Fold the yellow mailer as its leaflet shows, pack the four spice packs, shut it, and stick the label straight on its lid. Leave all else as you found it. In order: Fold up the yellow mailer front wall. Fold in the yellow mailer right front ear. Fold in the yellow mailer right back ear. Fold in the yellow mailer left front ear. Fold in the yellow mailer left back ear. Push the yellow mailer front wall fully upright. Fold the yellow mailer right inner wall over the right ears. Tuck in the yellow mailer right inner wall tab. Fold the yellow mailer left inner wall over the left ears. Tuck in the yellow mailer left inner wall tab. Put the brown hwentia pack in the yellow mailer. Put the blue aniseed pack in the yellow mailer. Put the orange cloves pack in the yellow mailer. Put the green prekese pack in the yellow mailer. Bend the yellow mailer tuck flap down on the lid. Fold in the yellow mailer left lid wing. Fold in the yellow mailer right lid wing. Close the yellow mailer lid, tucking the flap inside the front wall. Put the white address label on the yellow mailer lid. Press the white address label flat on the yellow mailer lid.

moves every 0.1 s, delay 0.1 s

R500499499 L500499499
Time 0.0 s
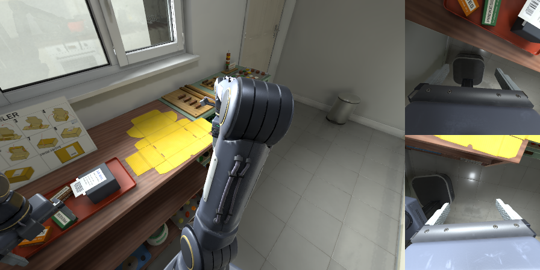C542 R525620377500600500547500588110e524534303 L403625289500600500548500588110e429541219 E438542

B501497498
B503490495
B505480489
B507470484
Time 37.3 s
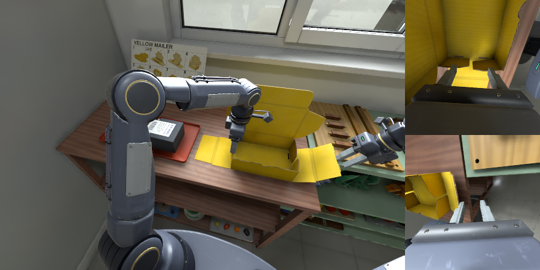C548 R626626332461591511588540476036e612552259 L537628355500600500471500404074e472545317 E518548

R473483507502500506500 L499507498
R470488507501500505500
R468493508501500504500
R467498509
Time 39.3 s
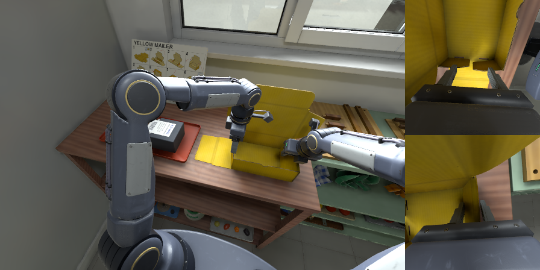C548 R592640349507590543596505474037e588538262 L537629355501600500471500404073e473546317 E518548

R503503500500500497500
hold
R502501499
hold
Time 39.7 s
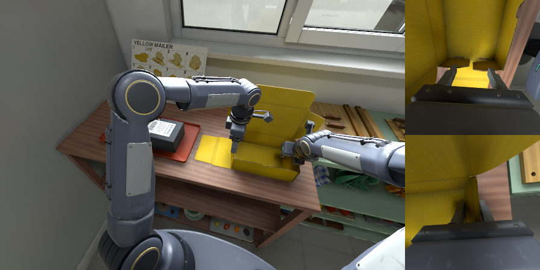C548 R593642349512589544596500474034e586538264 L537629355501600500471500404073e473545317 E518548

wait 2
R505500498499500500474
R507499498499499500500
R507497498500499499500
R506496499
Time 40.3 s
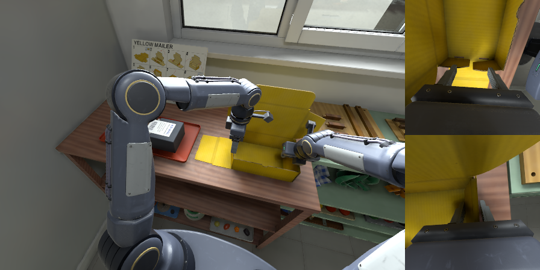C548 R593642349511589544597501475035e587539264 L538628355501600500471500404073e473545317 E518548

R505496499
hold
R498502501
R498507500
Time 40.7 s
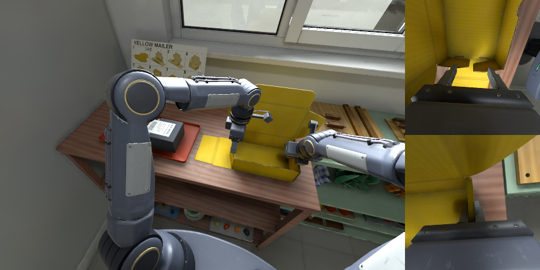C548 R595642349512589544597500474009e587538263 L537628355501600500471501404073e472545317 E518548

R498511500
R498515500
hold
hold
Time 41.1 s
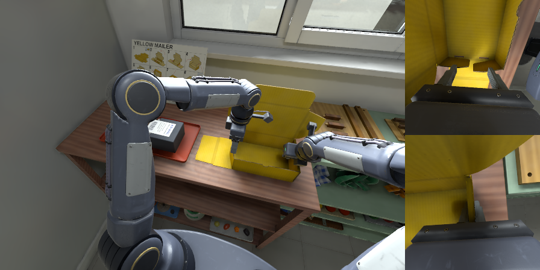C548 R595644349512589544597499474010e587539265 L537629355501600500471501404073e473546318 E518548

R498510500
hold
R498509500 L498505499500499501463
R498505500 L494492500500496501500
R498501500 L489480501500491501500
